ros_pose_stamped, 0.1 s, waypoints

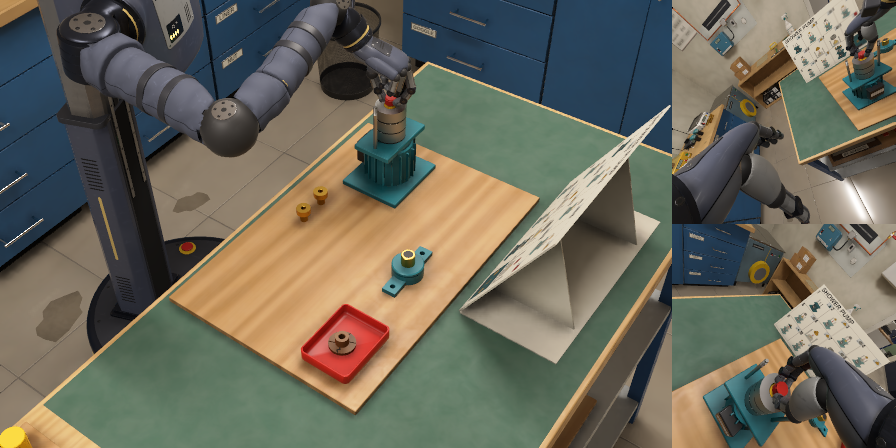R 561 -29 213, 0 0 -100, 100 9 0, 12, tips 15 34 124, 24 61 125, 6 61 125, -10 43 56, -22 42 51. L 392 328 331, 0 0 -100, -99 17 0, 96, tips 15 12 123, 21 -106 124, 4 -106 125, -13 -107 122, -28 -104 102. Base. Camera 908 -1399 1261, -23 68 -70, 96 29 -3
right_pose: {position: {x: 0.5613, y: -0.0294, z: 0.2133}, orientation: {x: 0.675, y: 0.738, z: 0.000, w: 0.001}}
right_gripper: {position: 0.0119}
right_thumb: {thumb_x: 0.0152, thumb_y: 0.0342, thumb_z: 0.1237}
right_index: {index_x: 0.0236, index_y: 0.0610, index_z: 0.1253}
right_middle: {middle_x: 0.0063, middle_y: 0.0612, middle_z: 0.1251}
right_ring: {ring_x: -0.0101, ring_y: 0.0433, ring_z: 0.0558}
right_little: {little_x: -0.0219, little_y: 0.0419, little_z: 0.0508}
left_pose: {position: {x: 0.3922, y: 0.3280, z: 0.3310}, orientation: {x: 0.644, y: -0.765, z: -0.002, w: 0.001}}
left_gripper: {position: 0.0960}
left_thumb: {thumb_x: 0.0151, thumb_y: 0.0120, thumb_z: 0.1231}
left_index: {index_x: 0.0211, index_y: -0.1057, index_z: 0.1242}
left_middle: {middle_x: 0.0040, middle_y: -0.1062, middle_z: 0.1253}
left_ring: {ring_x: -0.0125, ring_y: -0.1069, ring_z: 0.1215}
left_little: {little_x: -0.0281, little_y: -0.1044, little_z: 0.1022}
base: {forward: 0.0000, left: 0.0000, turn_left: 0.000}

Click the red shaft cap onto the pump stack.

right_pose: {position: {x: 0.5614, y: -0.0292, z: 0.2111}, orientation: {x: 0.675, y: 0.738, z: -0.001, w: -0.002}}
right_gripper: {position: 0.0000}
right_thumb: {thumb_x: 0.0172, thumb_y: 0.0568, thumb_z: 0.1147}
right_index: {index_x: 0.0213, index_y: 0.0487, index_z: 0.1211}
right_middle: {middle_x: 0.0057, middle_y: 0.0498, middle_z: 0.1196}
right_ring: {ring_x: -0.0102, ring_y: 0.0435, ring_z: 0.0556}
right_little: {little_x: -0.0213, little_y: 0.0413, little_z: 0.0507}
left_pose: {position: {x: 0.3925, y: 0.3281, z: 0.3308}, orientation: {x: 0.644, y: -0.765, z: -0.002, w: 0.001}}
base: {forward: 0.0001, left: 0.0000, turn_left: -0.001}
